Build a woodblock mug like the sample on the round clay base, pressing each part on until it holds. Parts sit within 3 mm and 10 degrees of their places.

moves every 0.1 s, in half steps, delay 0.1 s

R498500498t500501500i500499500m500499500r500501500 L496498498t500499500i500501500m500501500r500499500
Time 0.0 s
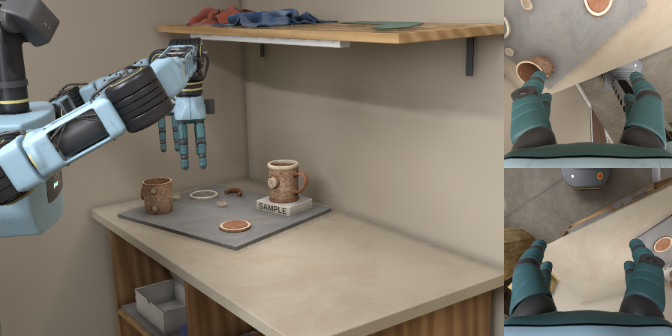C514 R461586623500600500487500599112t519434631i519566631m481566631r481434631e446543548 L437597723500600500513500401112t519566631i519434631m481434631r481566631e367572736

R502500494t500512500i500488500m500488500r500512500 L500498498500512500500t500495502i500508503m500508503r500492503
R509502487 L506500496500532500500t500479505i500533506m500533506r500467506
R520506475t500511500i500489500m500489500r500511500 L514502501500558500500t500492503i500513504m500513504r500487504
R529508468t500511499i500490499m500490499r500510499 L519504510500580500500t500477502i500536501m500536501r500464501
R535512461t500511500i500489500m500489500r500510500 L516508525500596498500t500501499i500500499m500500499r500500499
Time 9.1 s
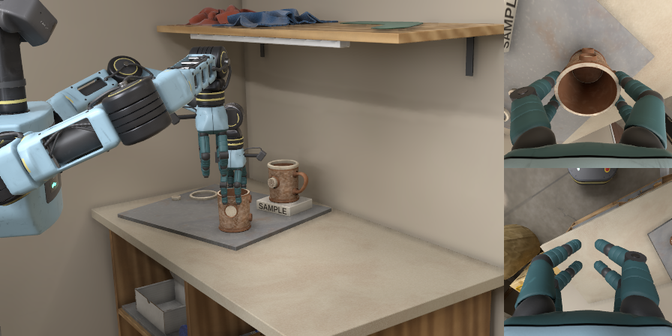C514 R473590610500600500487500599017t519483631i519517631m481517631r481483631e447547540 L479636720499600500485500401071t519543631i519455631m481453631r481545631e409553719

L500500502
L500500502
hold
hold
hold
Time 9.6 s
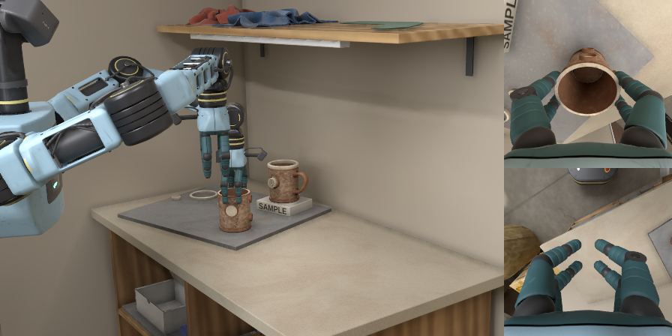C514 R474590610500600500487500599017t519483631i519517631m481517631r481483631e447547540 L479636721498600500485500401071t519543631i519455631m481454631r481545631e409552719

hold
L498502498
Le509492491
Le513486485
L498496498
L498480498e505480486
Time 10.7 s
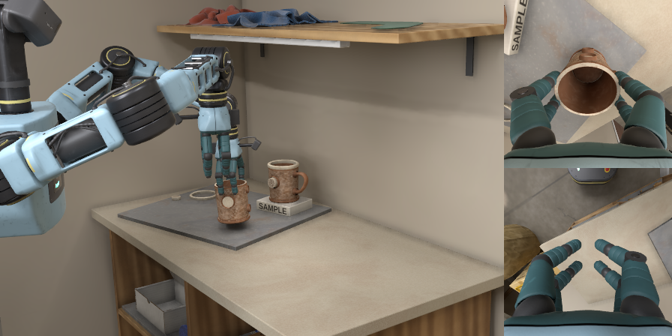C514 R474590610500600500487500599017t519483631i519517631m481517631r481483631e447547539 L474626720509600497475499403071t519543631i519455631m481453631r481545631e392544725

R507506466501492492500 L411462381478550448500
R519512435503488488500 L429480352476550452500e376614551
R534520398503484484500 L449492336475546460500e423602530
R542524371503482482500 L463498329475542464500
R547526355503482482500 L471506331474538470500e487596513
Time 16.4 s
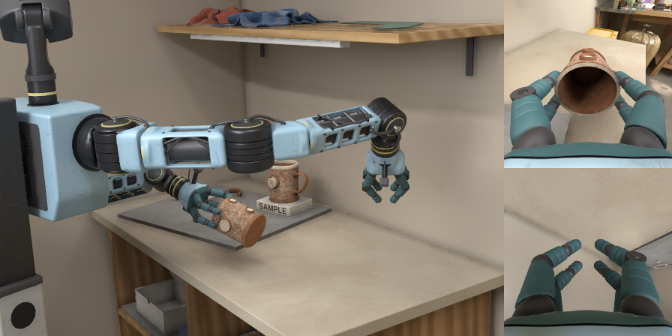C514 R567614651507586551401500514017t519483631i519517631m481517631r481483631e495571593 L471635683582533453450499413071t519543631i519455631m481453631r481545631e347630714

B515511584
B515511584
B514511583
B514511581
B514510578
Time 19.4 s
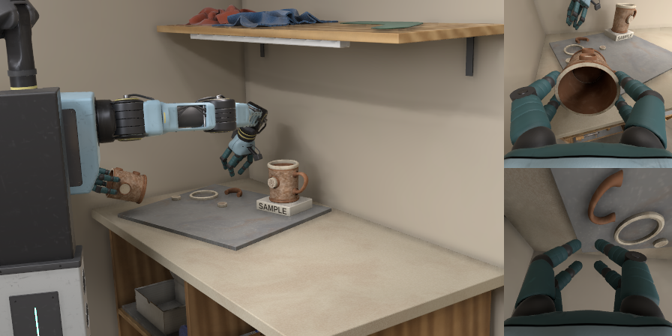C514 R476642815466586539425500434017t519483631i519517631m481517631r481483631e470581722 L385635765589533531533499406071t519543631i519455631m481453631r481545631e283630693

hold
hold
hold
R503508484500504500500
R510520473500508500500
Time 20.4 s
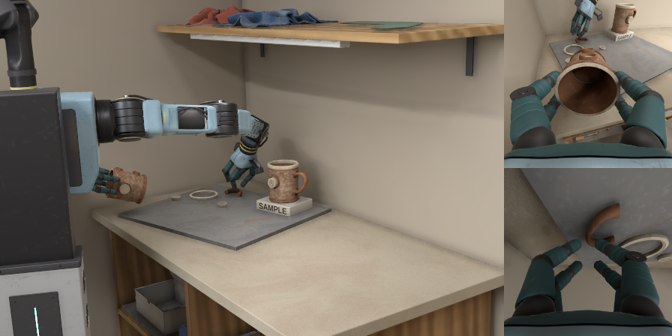C514 R477652812468586540422500438017t519483631i519517631m481517631r481483631e472584720 L385635765589533531533499406071t519543631i519455631m481453631r481545631e283630694

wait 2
R498500496
hold
Rt500499500
Rt500505500i500495500m500494500r500505500
hold
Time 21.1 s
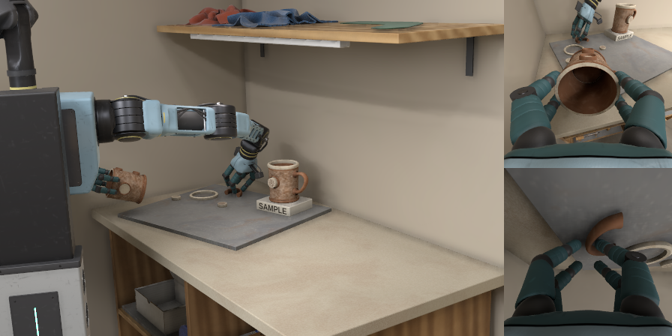C514 R477654812468586540422500438017t518483631i519517631m481517631r481483631e471585720 L385635764589533531533499406071t519543631i519455631m481453631r481545631e283630694

Rt500505500i500495500r500505500
Rt500505500i500494500m500494500r500505500
Rt500505500i500493500m500494500r500505500
Rt500505500i500493499m500494500r500505500
Rt500501500i500497499m500495500r500505500
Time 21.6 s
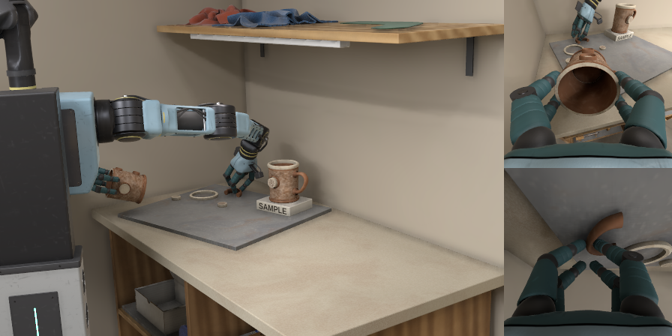C514 R477654812468586540422500438008t518491631i519515633m481508631r481491631e471585720 L385635764589533531533499406071t519543631i519455631m481453631r481545631e283630694

Rt500503498i500492497m500496498r500504498
Rt500508496i500483493m500489494r500511494
Rt500513493i500476488m500482489r500518489
R498492498t500513494i500475488m500481489r500519490 L507494492
R498474498t500513494r500518490e506484500 L521490486502500496500
R488448495506496496500 L546484474
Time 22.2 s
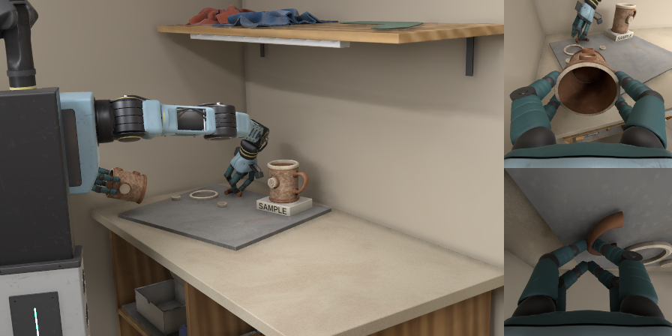C514 R477653812468586540422500438004t518493630i519513631m481505630r481494630e471584720 L387635764589533531533499406071t519543631i519455631m481453631r481545631e284630694

R467424485519490491500t500509496i500483493m500488493r500512494 L567478465503500492500
R440410473529482486500t500506498i500488496m500493497r500507497 L587478461503500492500
R409406459537478483500i500487495m500492496r500508496 L601482466503500490500
R388406449542474481500t500508497i500484494m500489495r500510495 L602496482503500490500
R374410444545472483500t500510495i500483492m500487493r500512493 L590520505505500488500
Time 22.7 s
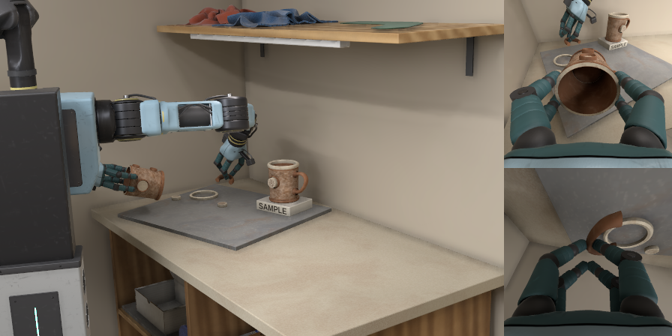C514 R466637808471580552430519432005t518492631i519513632m481505630r481494630e481576704 L404632758591528531533499406071t519543631i519455631m481453631r481545631e296633694

R370414438547470486500t500511494i500481491m500485492r500514492 L567540521505500490500
R369420432549470486500t500513494i500479490m500483491r500516492 L536552523503500492500
R371424426553468488500t500513493i500477488m500482489r500518490 L515550517502500494500
R372426418559466489500t500513494e511488413 L501542508
R381430410563462491500 L498530502
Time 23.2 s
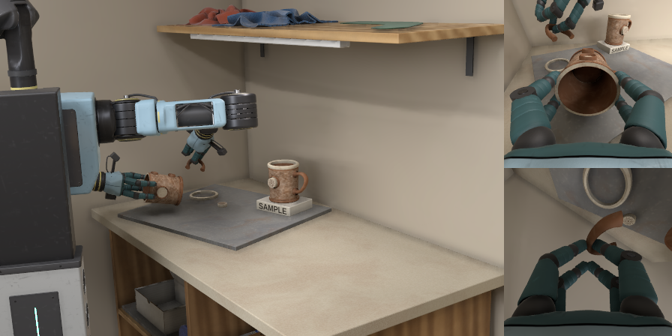C514 R441621795467561572448551432004t518492630i519512632m481505630r481494630e485572685 L413641762592523531532499405071t519543631i519455631m481453631r481545631e303631696

R391436405569460493500m500482490 L498518500
R407446403570458497500 L498510498
R425456402574458502500
R449472404574458504500
R473490408574458508500
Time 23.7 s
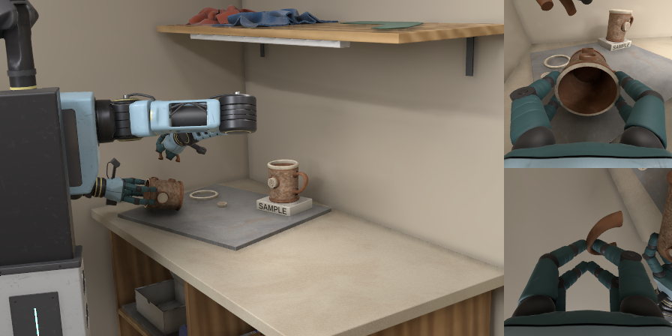C514 R423609776447524581465581453004t518492630i519512632m481505630r481494630e484571667 L413643762592523531532499405071t519543631i519455631m481453631r481545631e304631696

R495514415571458512500
R512540427569460515500
R517556441559466515500
R509564459541476509500
R502554476524486504500
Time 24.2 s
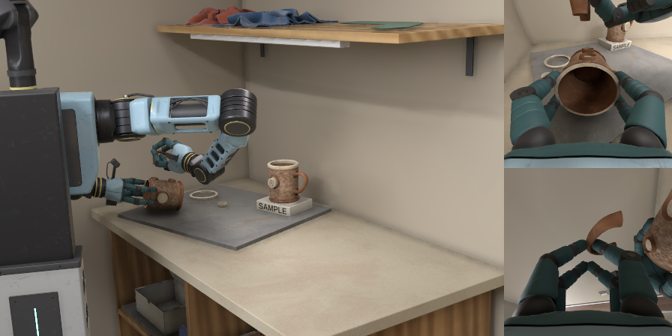C514 R424615763428484568465592484004t518492630i519512632m481505630r481494630e485572673 L413643762592523531532499405071t519543631i519455631m481453631r481545631e304631695

hold
Rt500511495i500480491m500485492r500515493
R498504498500498500500t500507497i500486494m500491495r500509496
Rt500506498i500489495m500493497r500507497
hold
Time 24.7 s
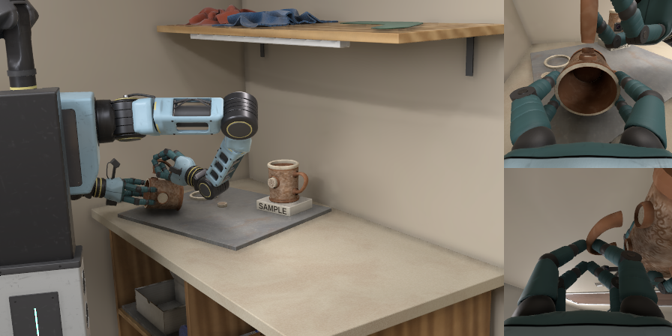C514 R424619762426481564465593487005t518492631i519513632m481505630r481494630e485574678 L413643762592523531532499405071t519543631i519455631m481453631r481545631e304631695

R498500498t500508497i500486495m500491496r500509496
R498504498498502500500i500485493m500489494r500511495
R498508498496502502500t500509496
R498512498494502502500i500484493
R496514498
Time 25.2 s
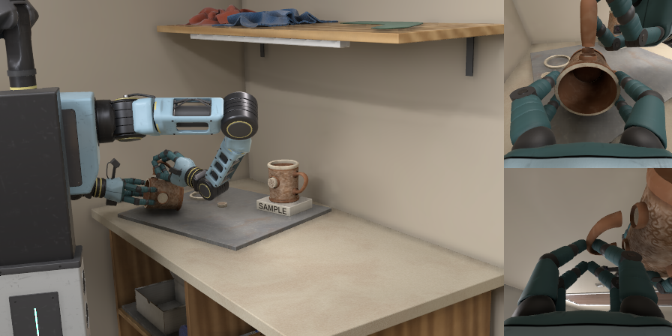C514 R424620762426482565464592485004t518492631i519513632m481505630r481494630e485574679 L413643762592523531532499405071t519543631i519455631m481453631r481545631e304631695

R496516498
R496518498498500500500
R494522496
R492526495
R492532495t500511495m500487494r500512494
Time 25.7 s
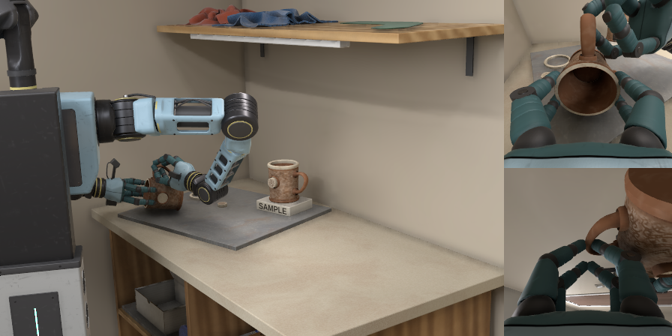C514 R423624761427482566464592484004t518489632i519509631m481505630r481494630e485575682 L413644762592523531532499405071t519543631i519455631m481453631r481545631e304631695

R492534495t500517492i500487494m500485492r500515492
R494528496i500490495m500482490r500518491
R496522496t501524489i500486491m500480488r500520488
Rt501527488i500485490m500477486r500522487
Rt501530486i500484489m500475484r500524485
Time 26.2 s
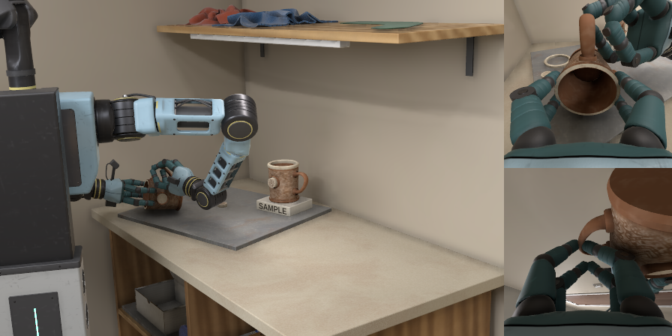C514 R422627761427481565464592486001t517481634i519498626m481505630r481494630e485576685 L413644762592522532533499406071t519542631i519455631m481453631r481545631e304632695

Ri500486490
Ri500488491
R500508500t501517494i500495497m500487493r500513493
R502498500t500501500i500501501m500501500r500499500
R504490502t500498500i500504501m500502500r500498500
R504482502t500497500i500506502m500504500r500496500
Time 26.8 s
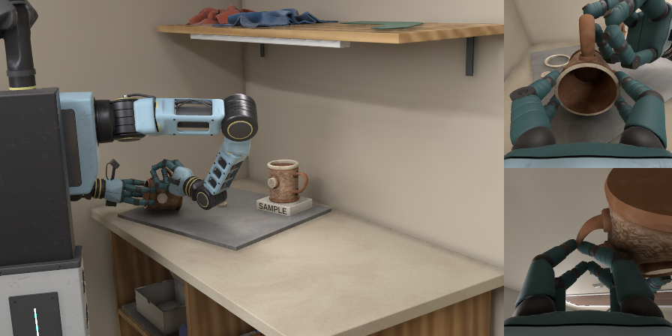C514 R423627761427483566464592484003t517477634i519496625m481507630r481493630e485576684 L413643762592522532533498406071t519543631i519455631m481453631r481545631e304632695

R502478500t500497498i500515503m500510500r500492500
R500480498t501500498i500520505r500491501
R498484498t501504498i500522506m500508501
Rt501506499i500516504
Ri500505502r500498500
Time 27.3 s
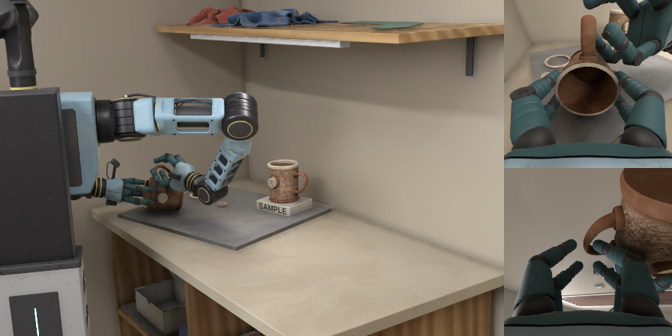C514 R423624762427483566464592484024t518479632i519519631m481516631r481484631e485575681 L413643762592522531533499405071t519543631i519455631m481453631r481545631e304632695

Rt500503499i500499500
Ri500497500m500501500r500499500
hold
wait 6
R506498476
R514498455
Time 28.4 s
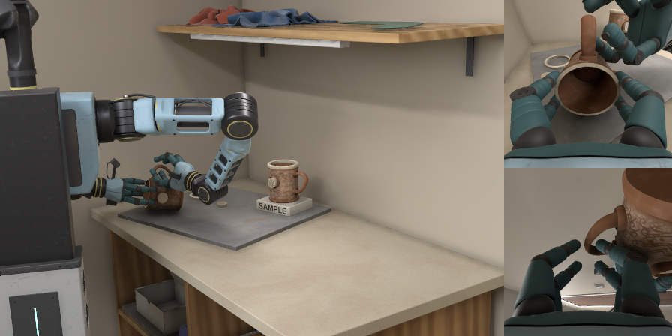C514 R423624761427483566464592484020t518482631i519518631m481518631r481483631e485574681 L413643762592523531532499405071t519543631i519455631m481453631r481545631e304631695

R529496438492498497500
R545496437481496492500
R575492470461490485500
R599490514444484478500
R606490560432480471500
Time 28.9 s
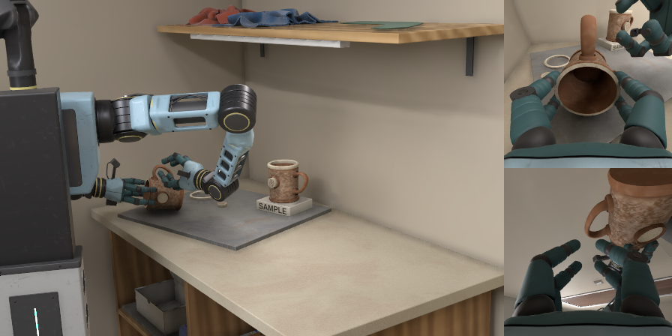C514 R434623753423499564471590466020t518482631i519518631m481518631r481483631e484565669 L413643762592523531532499405071t519543631i519455631m481453631r481545631e304631695

R597492594429480464500
R569494614427482462500
R543496624427484460500
R506502625429484458500
R476510623431484457500
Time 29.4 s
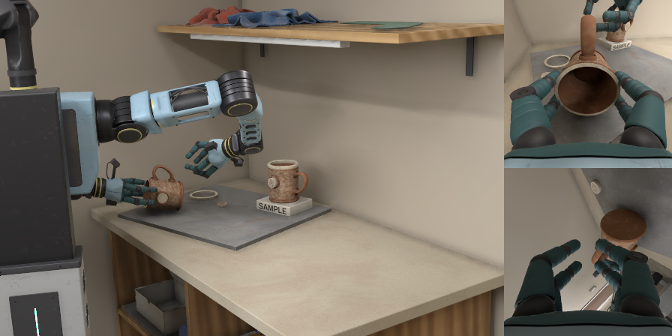C514 R448624774421548538502564423020t518482631i519518631m481518631r481482631e484562685 L413643762592523531532499405071t519543631i519455631m481453631r481545631e304631695

R449522614433486453500
R429536609434490451500
R408554595436490447500
R391566582440490447500
R401568555451488456500
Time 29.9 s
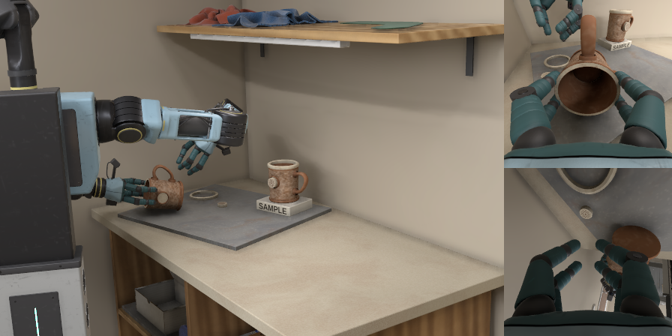C514 R435634794439580500525519405020t518482631i519518631m481518631r481482631e471590718 L413643762592523531532499405071t519543631i519455631m481453631r481545631e304632695

R428564528466490467500
R461544509
R482524501493496489500
hold
R494500498
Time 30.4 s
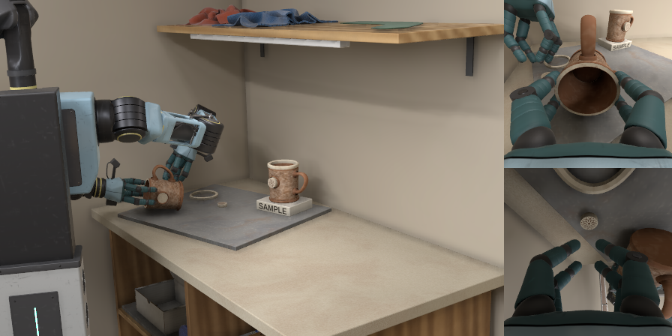C514 R427643798452586484531500405020t518482631i519518631m481518631r481482631e459594730 L413643762592522531532499405071t519543631i519455631m481453631r481545631e304632695

hold
hold
hold
R496516494t500494500i500506500m500506500r500494500
R494536494502498500500t500490500i500510500m500510500r500489500
R495548492
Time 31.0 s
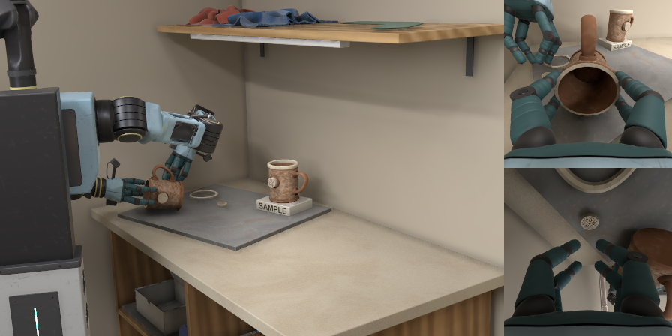C514 R426644798452587484531500405025t518479631i519521631m481520631r481480631e459595730 L413643762592522531532499405071t519543631i519455631m481453631r481545631e304632695

R496548494r500494500
R498540496
R498534496
R498522496
hold
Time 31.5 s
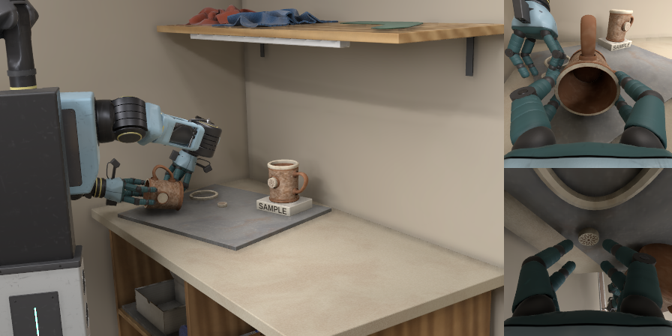C514 R426653797452586484532500405040t518472631i519528631m481528631r481472631e457597730 L413643762592523531532499405071t519543631i519455631m481453631r481545631e304632695

hold
hold
R498478500
R498456500
R498438500500502500500
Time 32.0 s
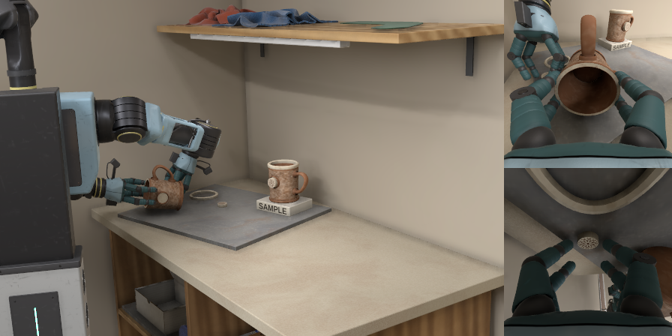C514 R426652797452587484532500405040t518472631i519528631m481528631r481472631e458597730 L413643762592522531532499405071t519543631i519455631m481453631r481545631e304632695

R498436498
R498454496
hold
hold
R498496498
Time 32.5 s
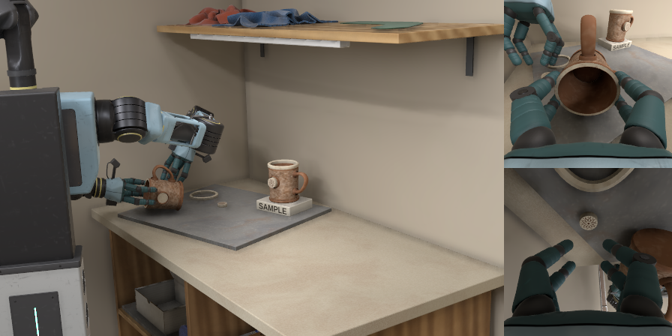C514 R426644797452587485531500405040t518472631i519528631m481528631r481472631e460594729 L413643762592522531532499405071t519543631i519455631m481453631r481545631e304632695

hold
hold
R500524496
R500550496500498500500
R500562496
R498554498
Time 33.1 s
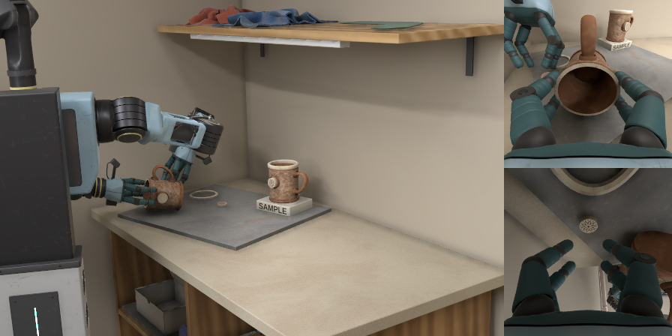C514 R426648797452586484531500405040t518472631i519528631m481528631r481472631e458596730 L413643762592522531532499405071t519543631i519455631m481453631r481545631e304632695

R498534498
R498518496
hold
hold
hold
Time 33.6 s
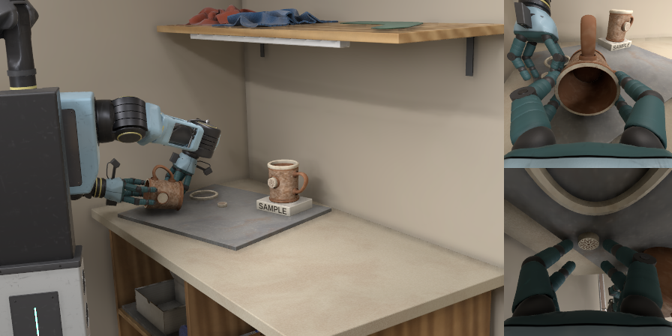C514 R426654797452586484532500405040t518472631i519528631m481528631r481472631e457597730 L413643762592522531532499405071t519543631i519455631m481453631r481545631e304632695

Rt500506500i500494500m500494500r500506500
Rt500512500i500488500m500488500r500512500
Rt500512500
Rt500502499i500495499m500496499r500504499
Rt500504498i500488497m500492497r500508497
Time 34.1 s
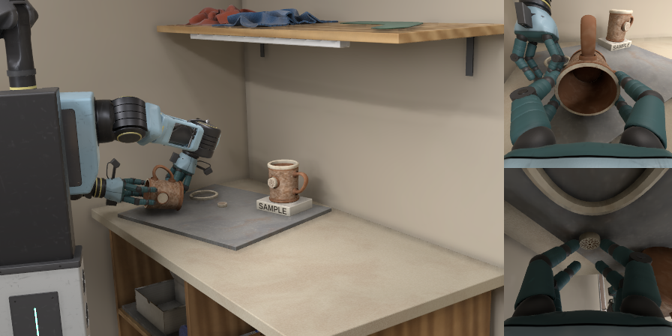C514 R426654797453587484532500405026t518481631i519524632m481518631r481482631e457597730 L413643762592523532533499405071t519543631i519455631m481453631r481545631e304632695

Rt500507497i500483495m500488496r500511496
Rm500489496r500511496
R498500500t500507498
R498498500t500508498m500496499r500504499 L498496498
R498482500 L498490498
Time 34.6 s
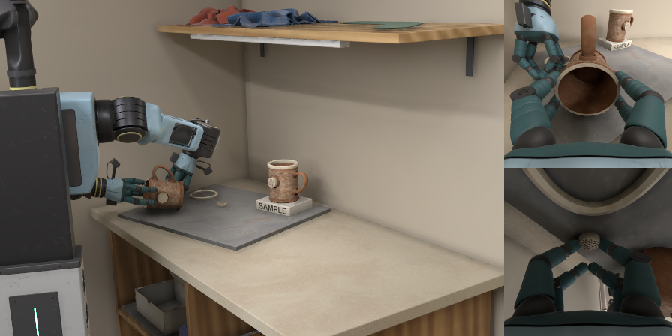C514 R426654797453587484532499405023t518482630i519522631m481507627r481493627e457597730 L413643762592523531532499405071t519543631i519455631m481453631r481545631e304632695

R498464498500504500500 L498484498
R504450494490526495500t500507498i500487496m500501500r500500501 L498478498
R511450491479550490500t500504499i500492498m500504502r500496502 L498474496
R521460486467572487500i500493498m500505502r500495502 L494472496500498498500
R529472482459582489500t500505499i500492498m500503501r500497501 L488472495500496498500
